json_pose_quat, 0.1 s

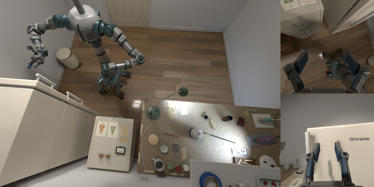R 505 -234 1359, 84 37 39, 40 -92 0, 40. L 427 225 1064, 38 -21 -90, -23 -96 13, 96. Base. Camera 791 703 2181, -31 -10 -95, -24 97 -2
{"right": {"position": [0.505, -0.234, 1.359], "rotation": [0.172, -0.539, -0.112, -0.817], "gripper": 0.040}, "left": {"position": [0.427, 0.225, 1.064], "rotation": [0.087, 0.969, -0.102, 0.207], "gripper": 0.096}, "base": [0.000, 0.000, 0.000]}

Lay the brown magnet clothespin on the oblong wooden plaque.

{"right": {"position": [0.527, -0.246, 1.336], "rotation": [0.097, -0.553, -0.093, -0.822]}, "left": {"position": [0.433, 0.208, 1.026], "rotation": [0.045, 0.974, -0.097, 0.199]}}
